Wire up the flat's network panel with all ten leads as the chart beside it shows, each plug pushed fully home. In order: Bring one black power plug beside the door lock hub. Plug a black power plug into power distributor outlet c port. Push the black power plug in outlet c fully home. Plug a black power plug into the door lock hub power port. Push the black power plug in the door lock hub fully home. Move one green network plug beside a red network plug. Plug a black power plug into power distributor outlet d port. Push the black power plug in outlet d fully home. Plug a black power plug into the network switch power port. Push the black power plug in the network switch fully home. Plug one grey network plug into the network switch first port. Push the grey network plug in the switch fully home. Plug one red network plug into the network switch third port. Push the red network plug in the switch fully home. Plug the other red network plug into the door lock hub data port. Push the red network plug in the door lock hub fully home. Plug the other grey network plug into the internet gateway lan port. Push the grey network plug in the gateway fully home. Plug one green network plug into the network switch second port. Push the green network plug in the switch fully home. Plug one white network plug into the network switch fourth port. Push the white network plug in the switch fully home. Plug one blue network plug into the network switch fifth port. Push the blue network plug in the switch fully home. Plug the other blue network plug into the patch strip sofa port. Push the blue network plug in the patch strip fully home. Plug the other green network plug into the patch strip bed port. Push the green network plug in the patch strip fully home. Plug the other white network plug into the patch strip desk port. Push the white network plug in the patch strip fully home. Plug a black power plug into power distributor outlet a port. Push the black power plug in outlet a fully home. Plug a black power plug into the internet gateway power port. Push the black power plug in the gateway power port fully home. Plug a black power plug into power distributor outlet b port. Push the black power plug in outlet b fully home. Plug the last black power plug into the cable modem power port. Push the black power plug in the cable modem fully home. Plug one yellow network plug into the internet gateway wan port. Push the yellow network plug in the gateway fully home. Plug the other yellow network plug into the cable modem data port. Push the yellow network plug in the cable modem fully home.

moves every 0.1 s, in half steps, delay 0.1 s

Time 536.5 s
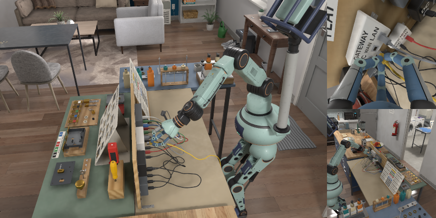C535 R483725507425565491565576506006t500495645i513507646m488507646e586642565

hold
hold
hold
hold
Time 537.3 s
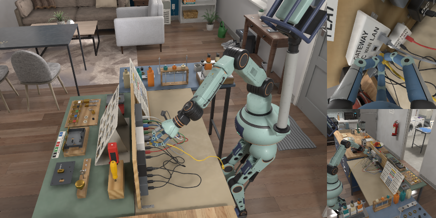C535 R483725507425565491565576506006t500495645i513507646m488507646e586642565

hold
hold
hold
hold
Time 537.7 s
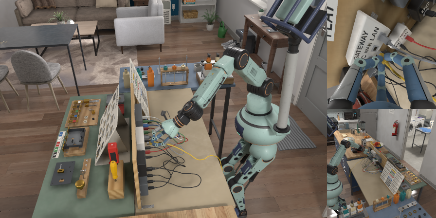C535 R483725507425565491565576506006t500495645i513507646m488507646e586642565

hold
hold
hold
hold
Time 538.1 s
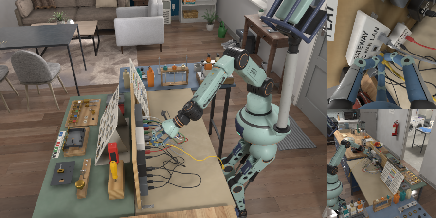C535 R483725507425565491565576506006t500495645i513507646m488507646e586642565

hold
hold
hold
hold
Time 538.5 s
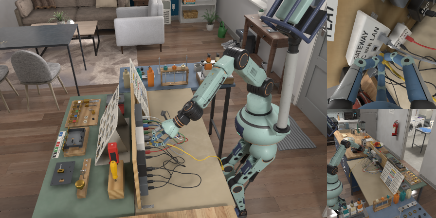C535 R483725507425565491565576506006t500495645i513507646m488507646e586642565

hold
hold
hold
hold
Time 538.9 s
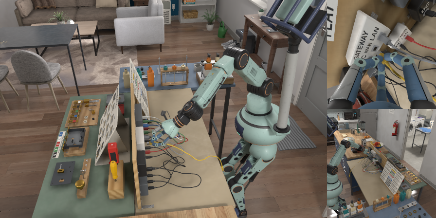C535 R483725507425565491565576506006t500495645i513507646m488507646e586642565

hold
hold
hold
hold
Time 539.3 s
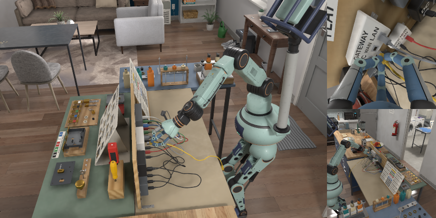C535 R483725507425565491565576506006t500495645i513507646m488507646e586642565

hold
hold
hold
hold
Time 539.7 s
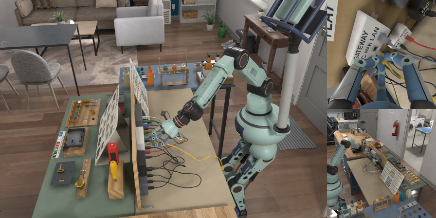C535 R483725507425565491565576506006t500495645i513507646m488507646e586642565

hold
R494498501499500506500
R491496503496498510500
R491498503497496508500
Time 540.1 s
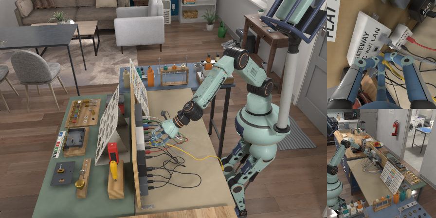C535 R482724508423563490562578506006t500495645i513507646m488507646e586642566

R492500501
R490500498
R490500498
R492500501
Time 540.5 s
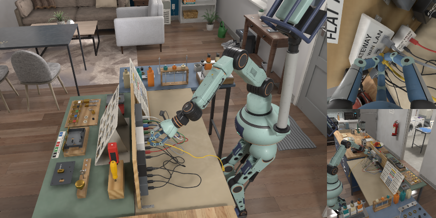C535 R480724507422562489561579506006t500495645i513507646m488507646e585642566

R494500501
R496500499
hold
hold
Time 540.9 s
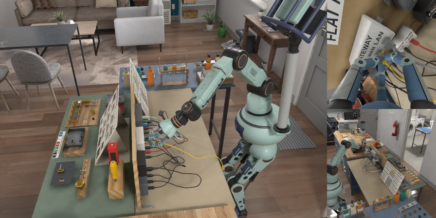C535 R480724508422562489561579506006t500496645i513507646m488507646e584643566

hold
hold
hold
hold
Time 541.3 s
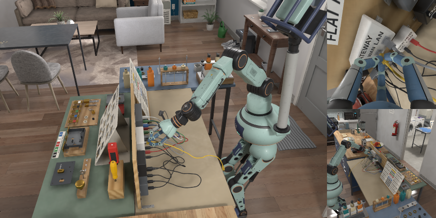C535 R480724508422562489561579506006t500496645i513507646m488507646e584643566

hold
R494500499t500503499i479493487m522494487
R490500498i478493487m522493487
R490502498i479494488m521494488
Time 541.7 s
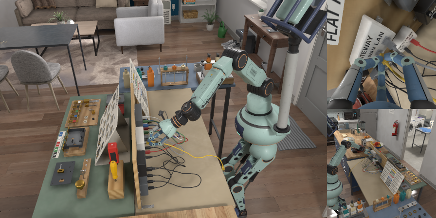C535 R479724507422562489561579506006t500496645i513507645m488507646e584643566

R488504498
R490504498
R490502500
R488504500m522494487
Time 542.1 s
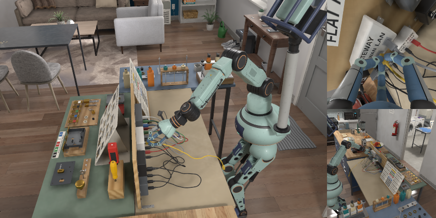C535 R478724507422562489561579506006t500497645i513508645m488507646e584644565

R488504498
hold
Rt500501499i484494491m516494491
R496502499t500501500i494498498m506498498
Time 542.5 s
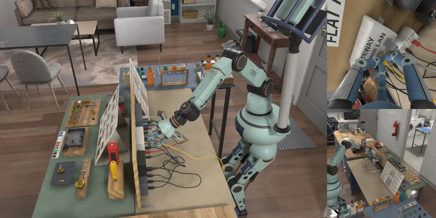C535 R478724507422562489561579506006t500497644i513508645m488508646e583644565

R500502498t500499500i501500500m499500500
R502502498t500497500i502501500m498501500
R504502499t500495500i503502500m497502500
R524498502
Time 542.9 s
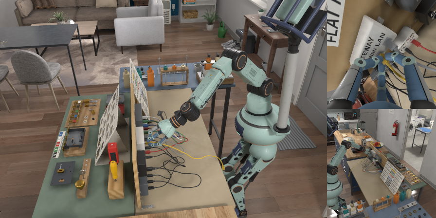C535 R478724507422561489561579506011t500494644i516509646m486508646e584644565

R542494503m498502500
R532492503t500498500
R512498502t500493501i499499500m501499500
Rt500493502i497498501
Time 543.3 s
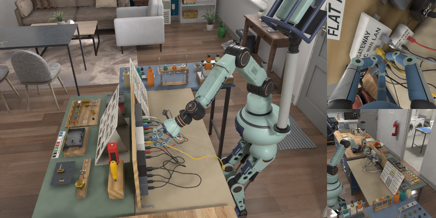C535 R485723508422561489561579506016t500491644i517511646m484510646e587640566

Rt500494502
Rt500497501
Rt500504500i496497500m503497500
R496500501t500504500i496497500
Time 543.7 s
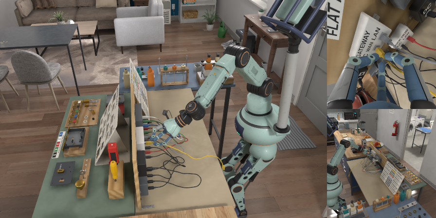C535 R484723508422561489561579506016t500485646i514508647m486509646e587640566

R492502501t500504500i495497500m503497500
R494504501t500504500i495497500m504498500
R496504499t500504500i495497499m504498500
R496504499t500504500i495497499m504498500
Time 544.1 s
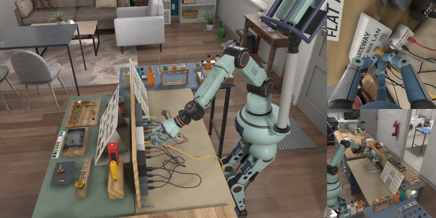C535 R483724508422562489561579506006t500490646i509505647m490506646e586641566

R496506499t500504500i495497500m504498500
R494504499t500504500i499500500m504498500
R490500498t500505500m505497500
R484498499t500506500i500500499m506497500
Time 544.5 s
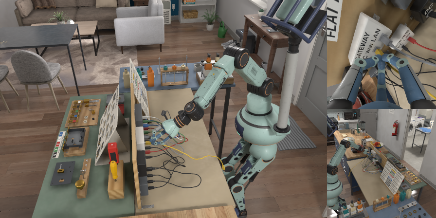C535 R483724508422561489561579506001t500493647i508505648m492505648e586641566

R482498499t500505499i498498499m503498499
R480498501t500507495i489492494m510492493
R478500500t500506496i488490494
R476500500
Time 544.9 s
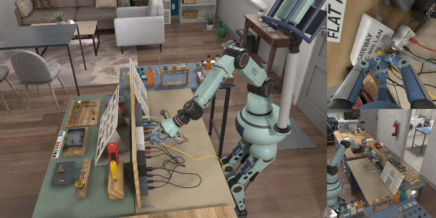C535 R482723508422562489562578506002t500498646i509509648m492508649e585642566

R478500500
hold
R482502499
hold
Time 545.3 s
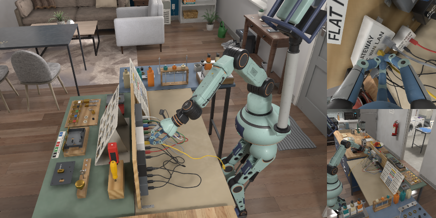C535 R481723508423562489562578506001t500498646i509509649m492508648e585642566

Rt500502499i492492495m508492496
hold
R482502499
hold
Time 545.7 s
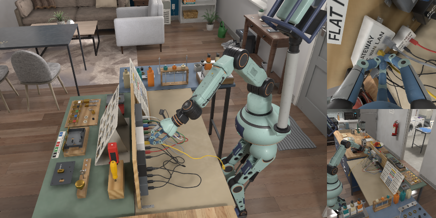C535 R481723508423562489562578506002t500498646i509509649m493509648e585642566

hold
hold
hold
hold
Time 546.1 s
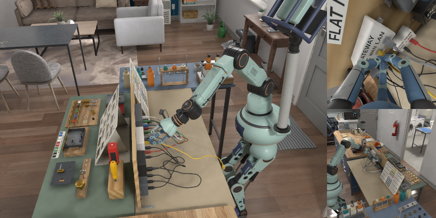C535 R481722508423562489562578506002t500498646i509509649m493509649e585642566

R492504499
R500504498500500500500
R506504499t500498499i495494496m503494496
R508500499t500490500i502499498m496499498
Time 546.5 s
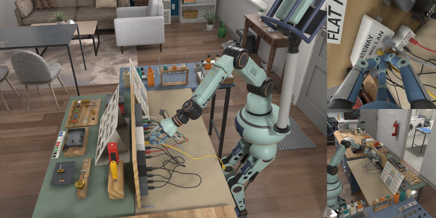C535 R481723508423563489562578506000t500496647i509506648m493506648e585641566

R512496500t500486500i507503499m492503499
R514490500m492504500
R516486503
R518484503500502500500m497502500
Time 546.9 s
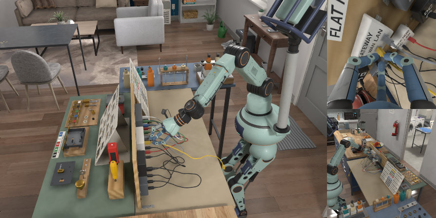C535 R484722508423562489562578506017t500483647i514508647m486508647e587640567

R528482503501508496500
R542478503499516494500t500497500i503502500m497502500
R561480509496530489500
R577488511495544483500t500497500
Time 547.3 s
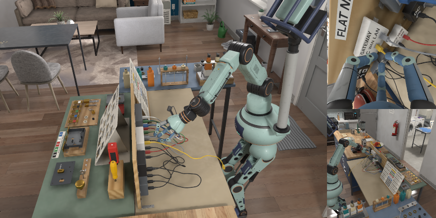C535 R491717509424565495565576500023t500481647i517509647m483510647e591636568

R581502510492552478500
R580516510490554476500
R573524511488556478500
R567528511487556480500
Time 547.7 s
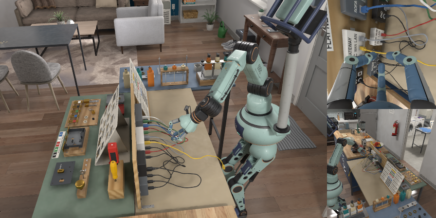C535 R509719512437576517569565468027t500479647i518511647m482511647e597635565

R563530511485556481500
R561530510483558483500
R559530510480558484500
R555528509480556486500
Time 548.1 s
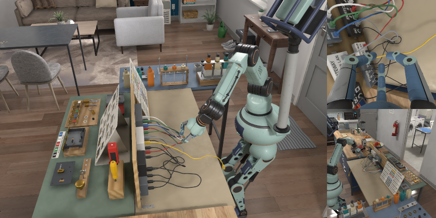C535 R524725515457586530555550434027t500479647i518511647m482511647e597637561

R557528512478556488500
R556528514477556490500
R555526513477556494500
R553526511476556496500
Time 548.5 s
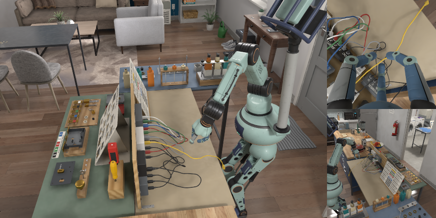C535 R537731517476593528524534409027t500479647i518511647m482511647e597635563

R553526511476556498500
R555526511476556500500
R555526511475554502500
R555528513477556504500
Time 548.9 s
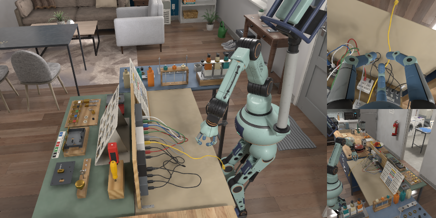C535 R549737520486597519483516403027t500479647i518511647m482511647e600631567

R555528513478554508500
R557528512478554510500
R555528509480552511500
R553528511482550511500
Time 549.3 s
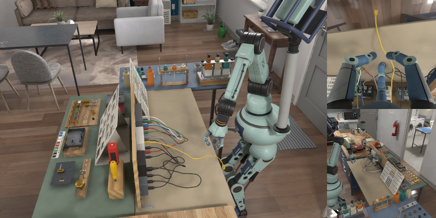C535 R563745522484598507440496420027t500479647i518511647m482511647e607625573

R547528510486546512500
R543526507488542512500
R541526507490538510500
R539526507490536510500
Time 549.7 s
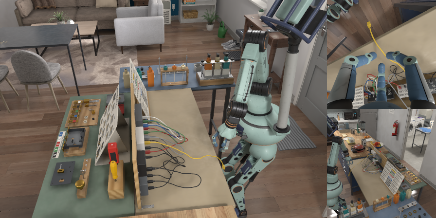C535 R573750524476597504419483444027t500479647i518511647m482511647e611624573

R537528506492534513500
R537528506492534513500
R535532506494534513500
R534534506494534513500
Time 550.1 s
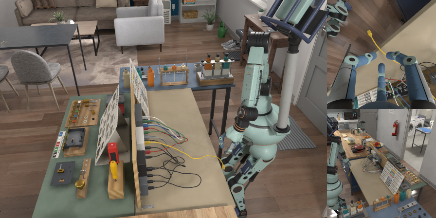C535 R580756525469595505411473464027t500479647i518511647m482511647e613624570

R535540506496536513500
R535548506496538513500
R531560507497540516500
R527566507497538516500
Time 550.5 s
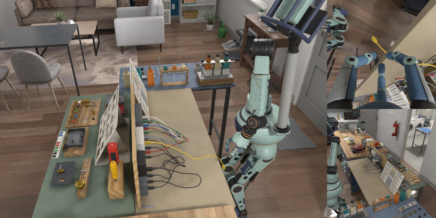C535 R587766527461591513408462491027t500479647i518511647m482511647e615629560

R517566505498530512500
R507558505499518508500
R501544504499508504500
R500530502
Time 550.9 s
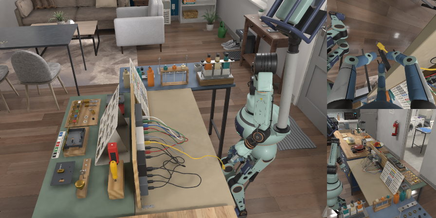C535 R590780529457588520412454509027t500479647i518511647m482511647e616642543

R500516502
hold
R500500500
hold
R500502500
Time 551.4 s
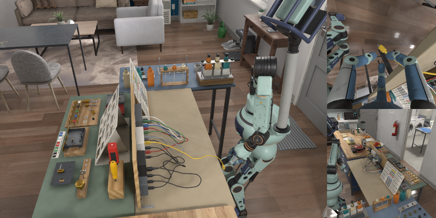C535 R590782529457588520411454509027t500479647i518511647m482511647e615644542

R494510501
R489522504
R483532505
R481538507
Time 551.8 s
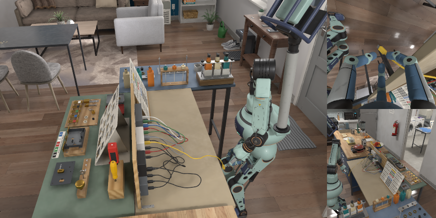C535 R588786530457588520411454509027t500479647i518511647m482511647e614646540

R480536509502500500500
R485530507
R487524506
R491518503500498500500
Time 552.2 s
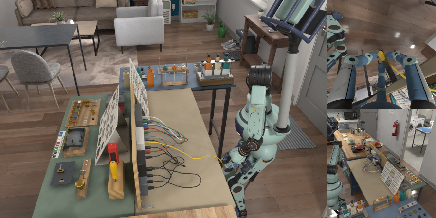C535 R584794531457588521411454509027t500479647i518511647m482511647e609654536

R494514501
R495510503
hold
hold
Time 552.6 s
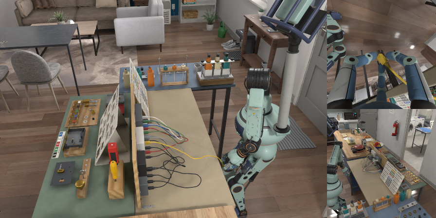C535 R583796532457588521411454508027t500479647i518511647m482511647e608655535

R500500500
Rt500505500i495497500m505497500
hold
Rt500505500i495497500m505497500
Rt500505500i495497500m505497500
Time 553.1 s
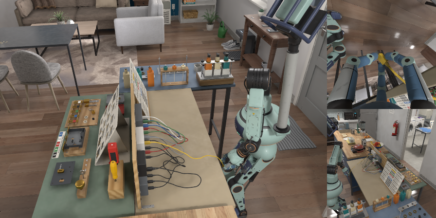C535 R583796532457588521411454508018t500483647i515508647m485508647e607655535

Rt500505500i499500499m501499499
Rt500505500
Rt500505500
Rt500502499i495498498m505498498
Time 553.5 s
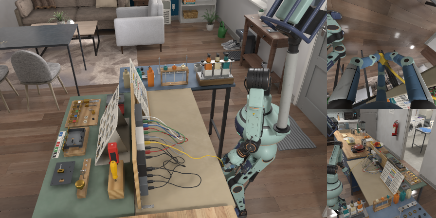C535 R583796532457588521411454508014t500488647i515508647m485508647e607655535

Rt500506496i489494495m512494495
Rt500510493i483490490m518490490
Rt500512493i481490489m519490489
Rt500509495
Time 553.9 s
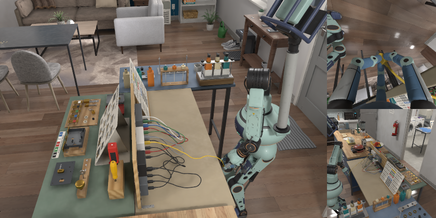C535 R583796532457588521411454508008t500493644i513506646m488505646e607655536

hold
Ri481492489m519492489
hold
R500498498t500507497i482493490m518493490
R498496498
R501492496500500502500t500506497i483494491m517494490
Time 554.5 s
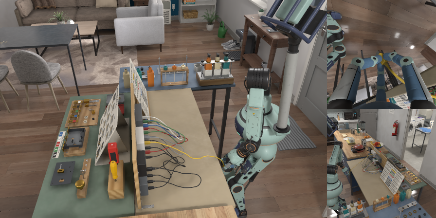C535 R583795531457588521411454508008t500493644i513506646m488505646e607655536

R502488498m517494491
R504482499t500505497
R505476497i483495491
R505468497
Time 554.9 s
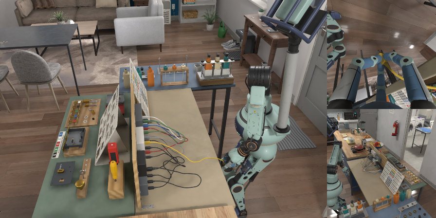C535 R584792531456587521412454508008t500492644i513506646m488505646e609653537

R504464501
R502450500
R500428498
R491406494t500504498m517495491
